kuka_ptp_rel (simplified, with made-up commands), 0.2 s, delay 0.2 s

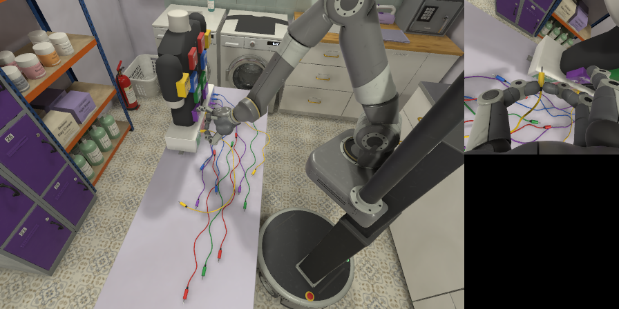R joints -25 28 12 130 27 -29 40, 551 337 175, 61 36 -70, 77 -45 45, 4, tips 0 -15 158, 30 94 176, 0 12 161, -30 94 177. Torso joints 860. Base. Camera -99 689 887, 51 -39 -76, -58 -82 3

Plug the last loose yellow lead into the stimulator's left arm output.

PTP_REL {A1 2.85, A2 4.40, A3 -1.45, A4 -2.63, A5 -1.34, A6 -2.27, A7 0.88}
GRIP(0.0)
SET_thumb({thumb_x 0.0, thumb_y 1.0, thumb_z -1.0})
SET_middle({middle_x 0.0, middle_y -2.0, middle_z -2.0})
SET_ring({ring_x 0.0, ring_y 1.0, ring_z -1.0})
